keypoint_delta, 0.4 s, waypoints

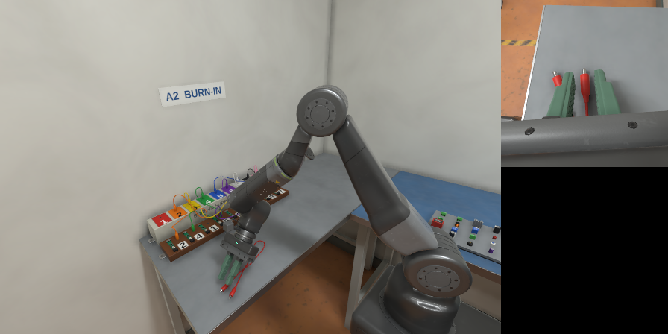R -114 569 499, -46 70 -54, -76 0 65, 22. Base. Camera 1406, -3 39 92, 100 7 0

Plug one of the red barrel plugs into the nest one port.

R499522500500501500500501500 B500500500
